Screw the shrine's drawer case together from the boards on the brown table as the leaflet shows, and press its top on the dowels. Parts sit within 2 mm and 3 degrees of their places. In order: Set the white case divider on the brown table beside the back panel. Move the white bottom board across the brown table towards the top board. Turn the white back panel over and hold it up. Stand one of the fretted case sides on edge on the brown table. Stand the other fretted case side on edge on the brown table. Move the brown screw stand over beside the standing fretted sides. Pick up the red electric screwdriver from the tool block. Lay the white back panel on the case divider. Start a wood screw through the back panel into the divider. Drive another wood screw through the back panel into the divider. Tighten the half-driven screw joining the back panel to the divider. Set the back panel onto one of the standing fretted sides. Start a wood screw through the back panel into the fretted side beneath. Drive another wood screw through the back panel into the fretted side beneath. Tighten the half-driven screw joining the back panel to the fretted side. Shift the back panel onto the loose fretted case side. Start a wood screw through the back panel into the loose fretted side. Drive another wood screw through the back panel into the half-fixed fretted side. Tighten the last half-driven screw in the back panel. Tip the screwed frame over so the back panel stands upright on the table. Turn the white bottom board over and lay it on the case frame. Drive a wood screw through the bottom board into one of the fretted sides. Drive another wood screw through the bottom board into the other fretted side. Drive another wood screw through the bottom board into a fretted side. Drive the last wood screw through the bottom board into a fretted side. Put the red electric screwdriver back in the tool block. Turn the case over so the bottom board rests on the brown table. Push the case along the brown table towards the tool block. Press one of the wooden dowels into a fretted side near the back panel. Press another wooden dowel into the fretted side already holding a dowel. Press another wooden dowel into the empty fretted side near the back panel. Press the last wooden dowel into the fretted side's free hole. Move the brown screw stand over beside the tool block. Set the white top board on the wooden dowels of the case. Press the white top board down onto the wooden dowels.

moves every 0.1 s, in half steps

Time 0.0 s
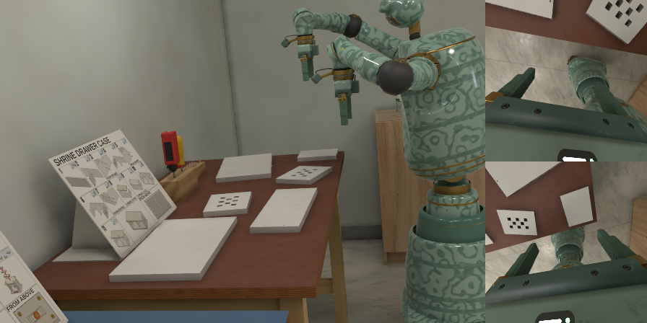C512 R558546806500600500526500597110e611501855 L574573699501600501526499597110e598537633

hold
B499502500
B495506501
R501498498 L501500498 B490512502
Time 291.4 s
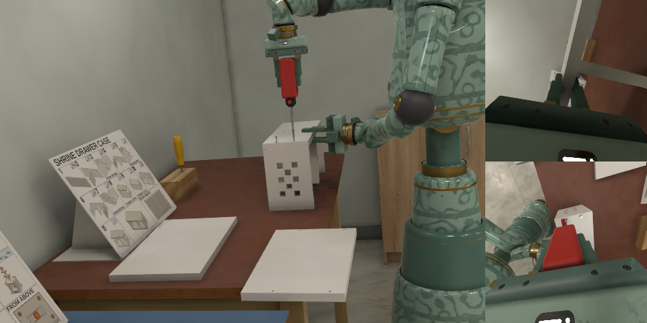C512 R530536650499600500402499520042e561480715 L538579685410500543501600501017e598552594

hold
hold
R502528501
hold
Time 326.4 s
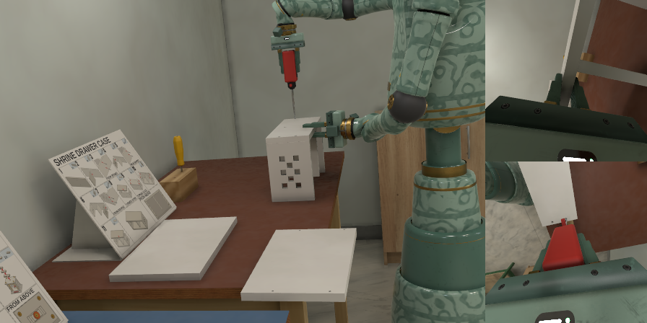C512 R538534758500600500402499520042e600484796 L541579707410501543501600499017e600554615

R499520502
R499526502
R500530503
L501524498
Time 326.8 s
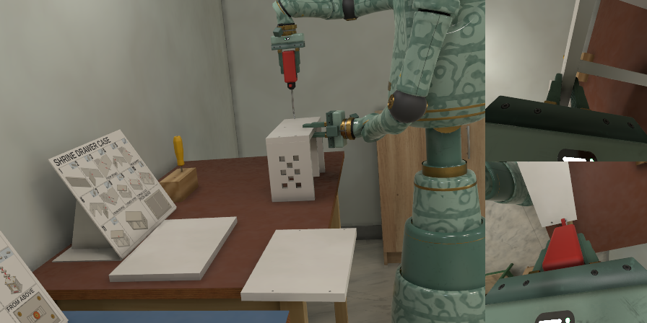C512 R538535757498600500402498520042e600485796 L541579707410501543501600499017e600553616

R500532506
R499532504
R499534504
hold
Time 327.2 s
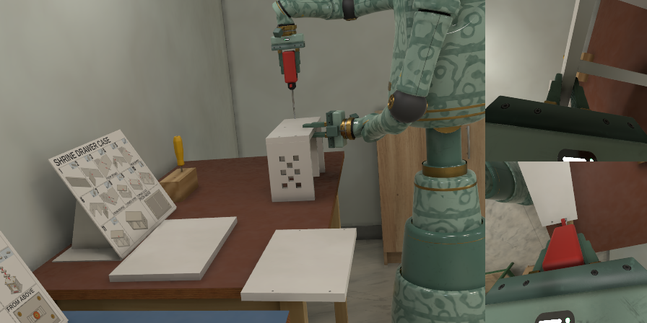C512 R538535758499600501402499520042e599485796 L541579707410501543501600499017e600553616

hold
hold
hold
hold
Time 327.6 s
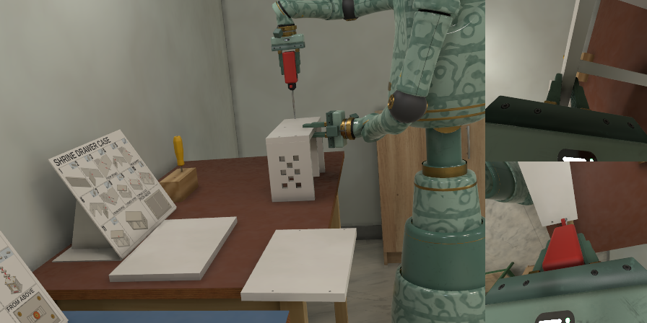C512 R538535758500600501402499520042e599485796 L541579707410501543501600499017e600553616

hold
hold
hold
R497514503
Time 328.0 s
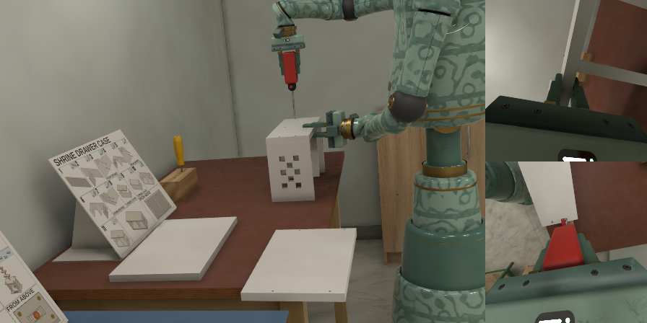C512 R538536758500600501402499520042e599485796 L541579707410501543501600499017e600553616

R499500504
R499482510
R500468518
R503492542
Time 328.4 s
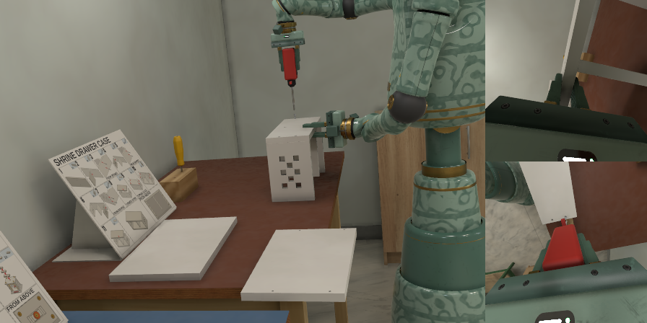C512 R538532760499600500402499520042e601484797 L541579707410501543501600499017e600554615

R505532565 L501522498
R510564582
R510576587
R512582591500500500500
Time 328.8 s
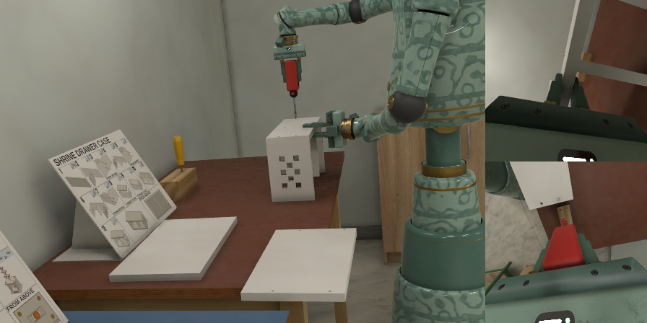C512 R540546777500600500402500520042e608488800 L541579707410501543501600499017e600554615

R512582591
R512582591
R510582587
R509578570
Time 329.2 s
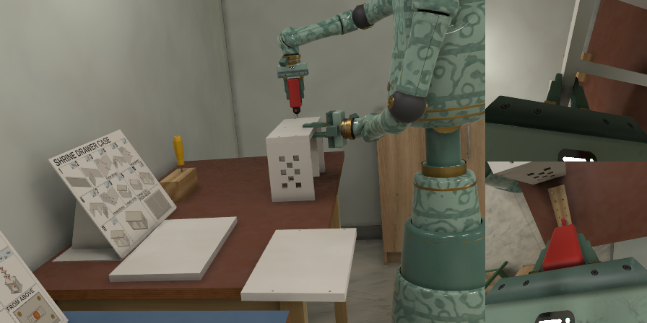C512 R542561793500600499402500520042e613494801 L541579707410501543501600499017e600554615

R507570551
R502552528
R499532510
R499514502500498500500
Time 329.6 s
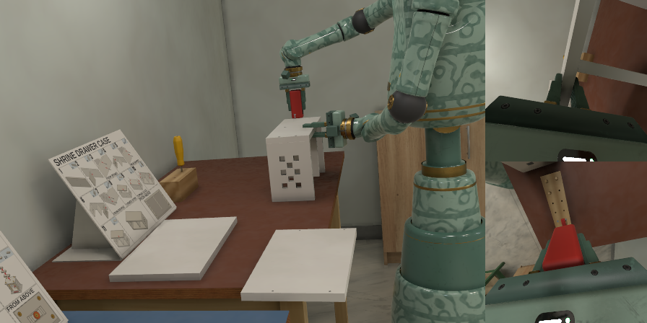C512 R543573800500600500402500520042e613498800 L541579707410501543501600499017e600554615

hold
hold
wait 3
R498500499
hold
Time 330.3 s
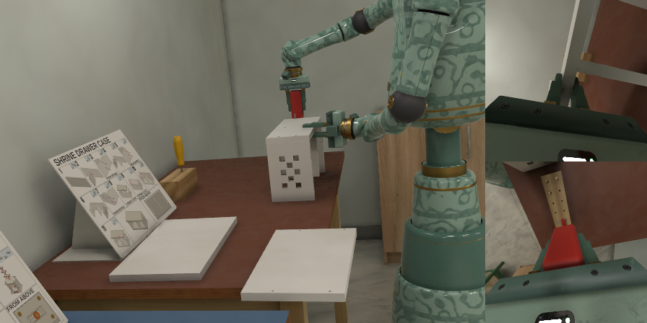C512 R543574800500600499402500520042e613498800 L541579707410501543501600499017e600554615

R497500500
hold
hold
R502504504
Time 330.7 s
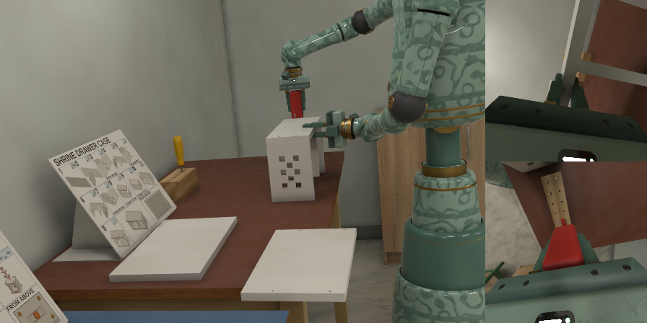C512 R543574800500600499402500520042e613498800 L541579707410501543501600499017e600554615

R503510505
R502514507
R500514506
R500508503
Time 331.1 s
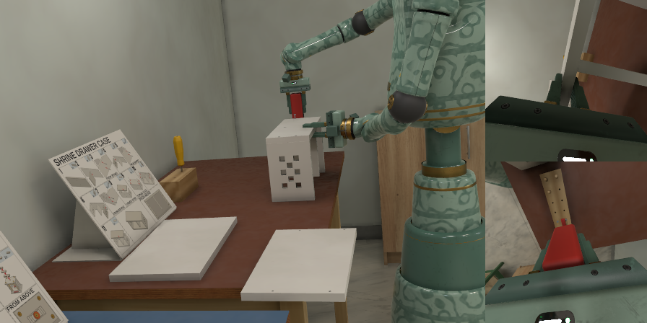C512 R544577801500600499402500520042e613499799 L541579707410501543501600499017e600554615

hold
hold
hold
R497502500
R499504502
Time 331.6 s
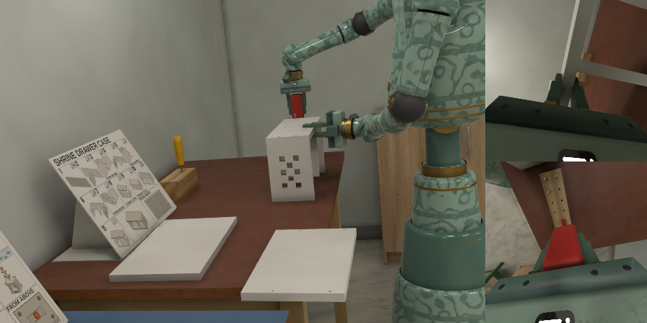C512 R543577801500600499402500520042e612500799 L541579707410501543501600499017e600554615

R500506500
R500506500
R499506502
R499506502
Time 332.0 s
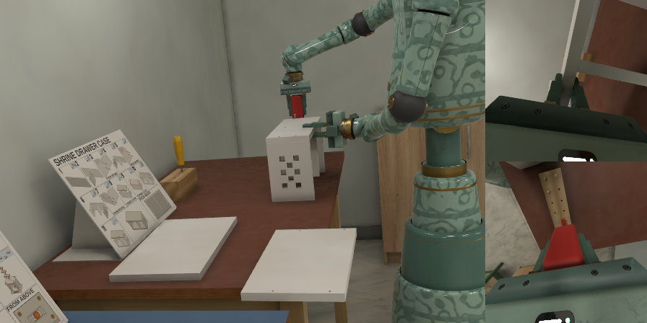C512 R543578801499600499402500520042e612500799 L541579707410501543501600499017e600554616

hold
R500504500
hold
hold
